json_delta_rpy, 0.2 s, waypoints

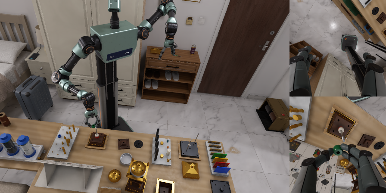R 380 -379 224, 19 -3 -98, 18 98 0, 17, tips 0 -18 146, 12 15 146, -12 17 148. L 314 326 581, 0 0 -100, 0 -100 0, 126, tips 0 75 145, 12 -74 147, -12 -74 147. Base. Camera 1280 -697 1377, -56 49 -67, 59 80 9

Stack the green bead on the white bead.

{"right": {"position": {"x": -0.5, "y": 16.1, "z": -1.6}, "rotation": {"roll": 0.0, "pitch": 0.1, "yaw": 0.1}, "grip": 0.02, "thumb": {"thumb_x": 0.0, "thumb_y": 9.6, "thumb_z": -3.6}, "index": {"index_x": 0.0, "index_y": -6.1, "index_z": -2.0}, "middle": {"middle_x": 0.0, "middle_y": -9.6, "middle_z": -3.1}}, "left": {"position": {"x": 0.0, "y": 0.1, "z": -0.1}, "rotation": {"roll": 0.0, "pitch": -0.1, "yaw": 0.0}}}
